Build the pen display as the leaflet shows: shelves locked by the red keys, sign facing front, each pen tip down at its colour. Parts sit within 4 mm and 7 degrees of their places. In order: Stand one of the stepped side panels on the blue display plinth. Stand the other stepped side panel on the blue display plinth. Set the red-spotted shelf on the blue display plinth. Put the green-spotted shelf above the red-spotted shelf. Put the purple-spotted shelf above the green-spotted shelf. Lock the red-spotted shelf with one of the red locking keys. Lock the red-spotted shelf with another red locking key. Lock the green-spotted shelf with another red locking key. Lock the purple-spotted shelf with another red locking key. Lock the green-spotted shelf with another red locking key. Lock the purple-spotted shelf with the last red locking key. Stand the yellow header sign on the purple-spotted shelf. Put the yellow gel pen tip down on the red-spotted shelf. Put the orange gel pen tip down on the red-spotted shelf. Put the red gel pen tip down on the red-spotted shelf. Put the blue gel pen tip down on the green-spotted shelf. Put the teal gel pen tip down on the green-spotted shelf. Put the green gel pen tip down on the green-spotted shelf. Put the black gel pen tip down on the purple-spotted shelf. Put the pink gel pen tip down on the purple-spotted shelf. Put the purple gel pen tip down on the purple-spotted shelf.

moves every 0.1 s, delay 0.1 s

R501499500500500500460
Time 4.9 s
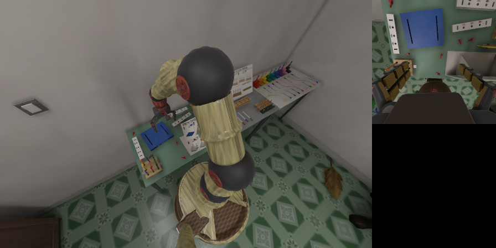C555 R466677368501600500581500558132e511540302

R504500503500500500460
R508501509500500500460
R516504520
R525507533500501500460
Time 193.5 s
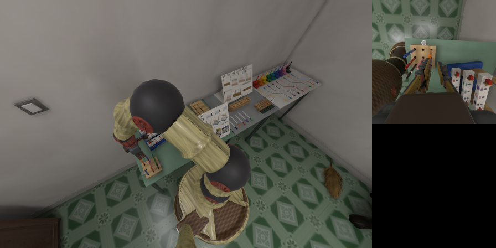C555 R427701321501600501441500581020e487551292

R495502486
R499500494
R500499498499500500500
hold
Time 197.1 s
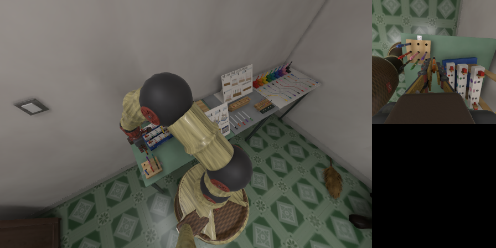C555 R433695339497600499440499580009e493549299

R523491553501498498500
R523492552
R521492550502499499500
R520493546501498499500
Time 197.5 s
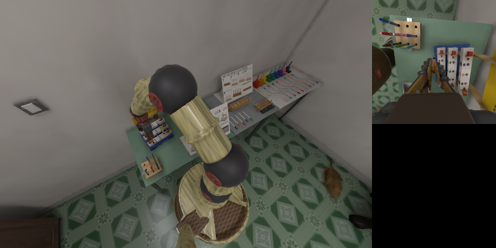C555 R441692359499600499438500579009e496550307

R516495538
R513499529501499499500
R508504516
R504506507
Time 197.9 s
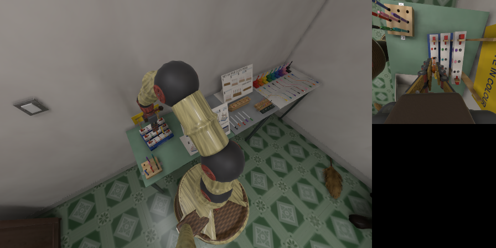C555 R446692371500600499437501578009e496552313

R502505501
hold
hold
hold
hold
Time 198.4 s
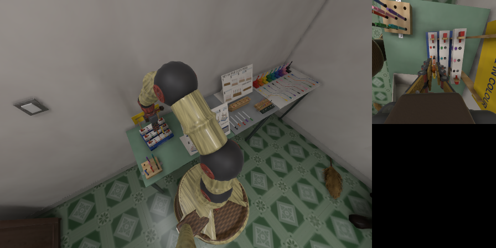C555 R446694372500600500437500578009e496553314

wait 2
R501499500
R501500500
R501502500
R501504500500500499500
R501504500
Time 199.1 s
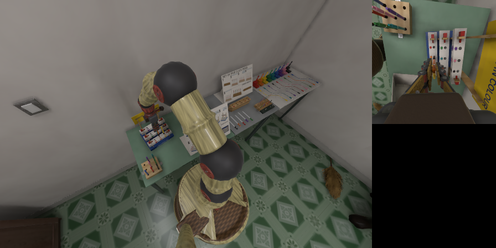C555 R446695372501600500437501578009e495553314

R501504500
R501504500
R502505499
R502504500
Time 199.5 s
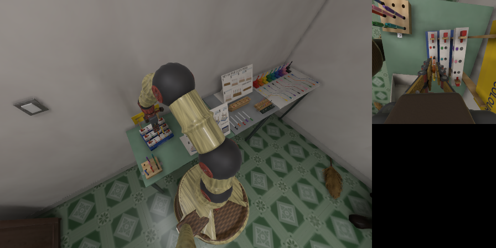C555 R446698372501600500437501578009e494554315

R501504500
R501504500
R501505499
R502504500
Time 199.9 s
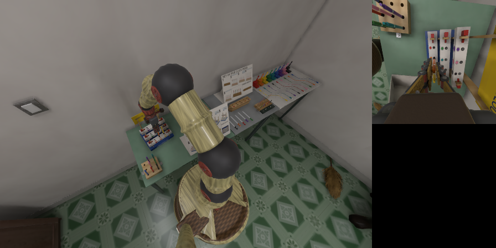C555 R446700372501600500437501578009e493556316

R502502500
R501500500
R501499499
hold
hold
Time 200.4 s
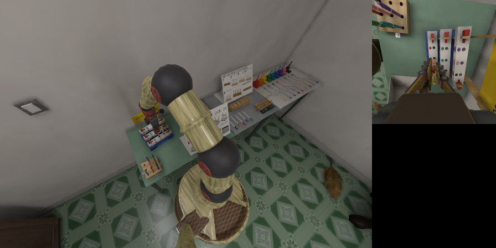C555 R446701372501600500437501578009e493556317

hold
R501499500500500500511
hold
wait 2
R502498500
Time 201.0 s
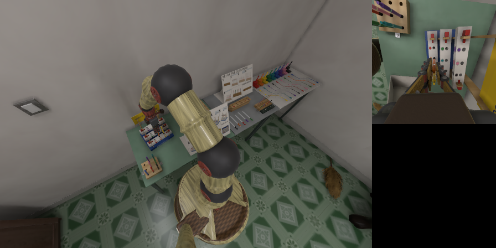C555 R446701372501600500437501578010e493556317

hold
hold
hold
hold
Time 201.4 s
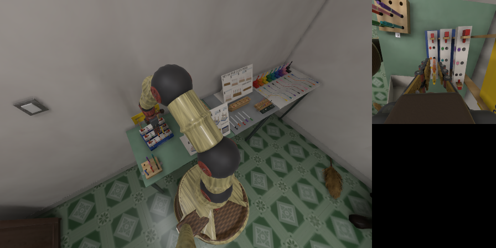C555 R446701372501600500437501578021e493556317

hold
hold
R501491499
R501484499
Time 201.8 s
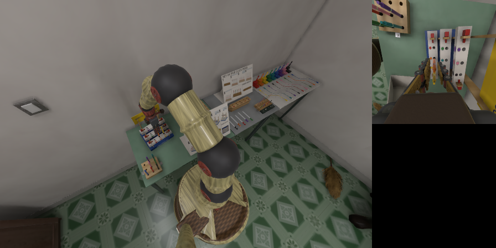C555 R446701372501600500437501578021e493556317

R501474499
R502471497
R501477489
R501489477
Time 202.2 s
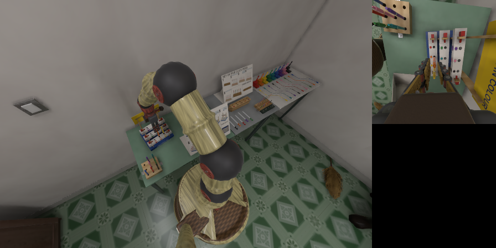C555 R446692371501600500437500578021e497551312

R500500463500501500500
R499503452
R499505444500502500500
R499505443
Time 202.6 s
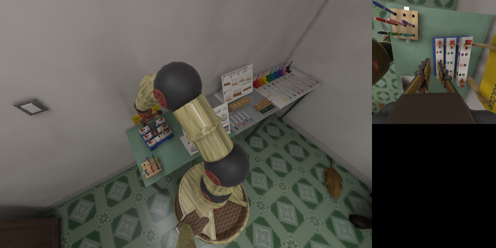C555 R445692356501600501438500578021e498548302

R499506443499502501500
R499507443
R499506443
R499506443499501501500
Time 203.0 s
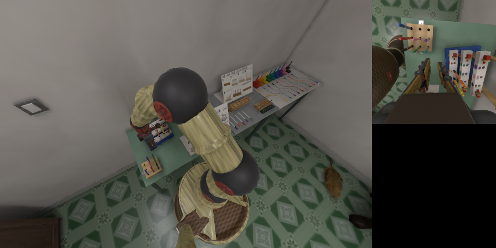C555 R444695334500600501440499580021e500545293

R499506445499502501500
R499506448
R500506457498501500500
R500507467498501500500
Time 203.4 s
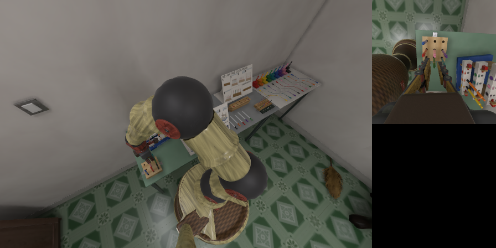C555 R444698313500600502441499581021e501544285

R500508481
R500508492
R501504498
R501501500
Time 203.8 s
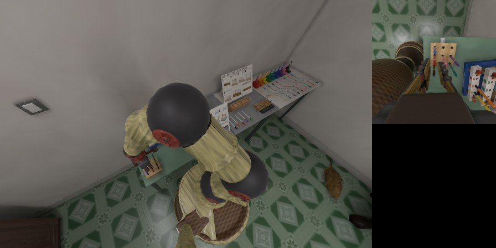C555 R443701306500600500442500581021e499546285

hold
hold
hold
hold
hold
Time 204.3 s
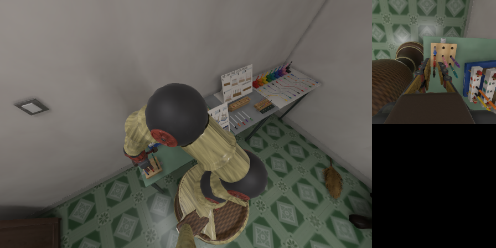C555 R443702306500600500442500581021e498546285

hold
R502504500500500501500
R502510500
R502518500500500502500
R500521501500500502500
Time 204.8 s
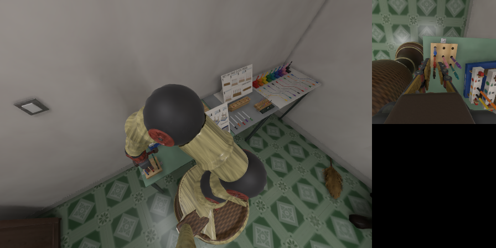C555 R443706306499600500442500581021e496547286

R501518501500500502500
R501511500
R502504500
hold
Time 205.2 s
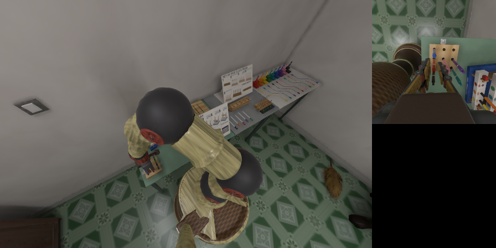C555 R443712306497600500442499581021e492550288

hold
R501499499500500501488
hold
hold
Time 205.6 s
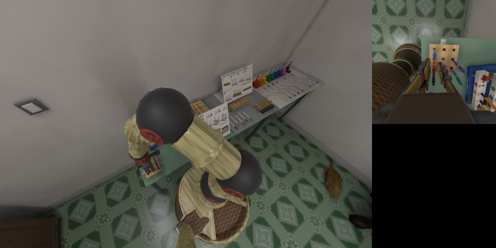C555 R443712306497600500442498581021e492550288

hold
R502498500
hold
hold
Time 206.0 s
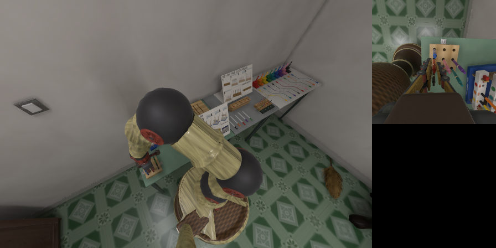C555 R444712306497600500442498581010e492550288

hold
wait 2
R501491500
R501481500
R501465500
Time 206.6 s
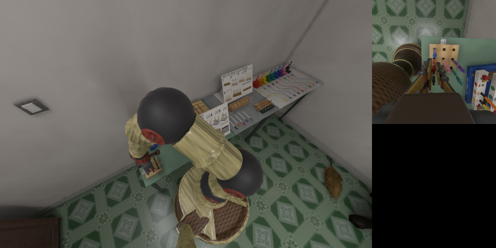C555 R444709306497600500442498581010e495549287

R502452499
R501442500
R501439502499500499500
R500441510
